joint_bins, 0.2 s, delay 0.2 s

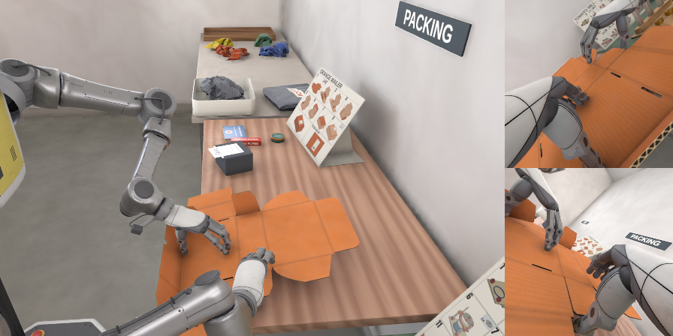R joints 33 39 -27 84 109 -45 -73, 713 -152 48, 35 53 -77, 20 77 61, 82, tips 11 2 133, 24 100 135, 6 100 135, -11 101 131. L joints 67 33 -104 114 2 -79 108, 580 -7 21, 30 0 -95, -93 23 -29, 104, tips 8 12 132, 25 -113 135, 7 -113 135, -12 -113 132. Torso joints 718. Base. Camera 635 -819 756, 8 86 -51, 100 -8 1

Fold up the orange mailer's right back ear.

130 130 124 131 124 129 132 178 128 134 128 128 126 128 128 128 128 128 124 128 135 130 133 125 160 143 120 231 128 128 128 128 128 128 128 128 128 128 128 128 128 128 128 128
